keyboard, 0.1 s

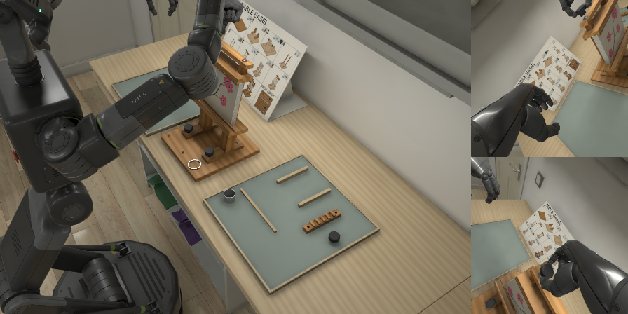R -47 642 1204, -14 99 -5, 44 10 89, 15, tips 16 26 124, 16 67 125, 7 45 63, -10 43 56, -22 42 51. L -257 697 1434, 0 100 0, -100 0 -3, 37, tips 15 -21 124, 21 -73 125, 4 -73 125, -12 -73 122, -27 -75 109. Base. Camera 1887, 0 70 71, 100 0 0

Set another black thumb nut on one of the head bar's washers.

R> f2 x15
